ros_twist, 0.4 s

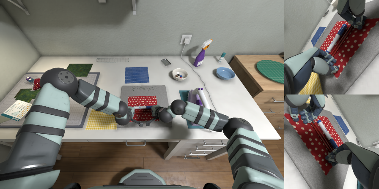R 482 -77 145, -1 0 -100, 97 22 -1, 0, tips 12 43 104, 18 40 105, 4 40 105, -11 38 102. L 472 64 145, 0 0 -100, -99 12 0, 9, tips 12 -28 104, 18 -50 105, 3 -50 105, -10 -50 102. Base. Head 0 52. Camera 130 -1 815, 61 0 -79, 0 -100 0

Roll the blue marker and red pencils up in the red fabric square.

right_twist: {linear: {x: 0.007, y: 0.000, z: 0.026}, angular: {x: 0.00, y: 0.00, z: 0.00}}
right_gripper: {position: 0.000}
right_thumb: {thumb_x: 0.000, thumb_y: 0.000, thumb_z: 0.000}
right_index: {index_x: 0.000, index_y: 0.000, index_z: 0.000}
right_middle: {middle_x: 0.000, middle_y: 0.000, middle_z: 0.000}
right_ring: {ring_x: 0.000, ring_y: 0.000, ring_z: 0.000}
left_twist: {linear: {x: 0.006, y: 0.002, z: 0.027}, angular: {x: 0.00, y: 0.00, z: 0.00}}
left_gripper: {position: 0.008}
left_thumb: {thumb_x: 0.003, thumb_y: -0.004, thumb_z: 0.000}
left_index: {index_x: 0.000, index_y: 0.000, index_z: 0.000}
left_middle: {middle_x: 0.000, middle_y: 0.000, middle_z: 0.000}
left_ring: {ring_x: 0.000, ring_y: 0.000, ring_z: 0.000}
cmd_vel: {linear: {x: 0.000, y: 0.000}, angular: {z: 0.000}}
head: {pan: 0.00, tilt: 0.00}
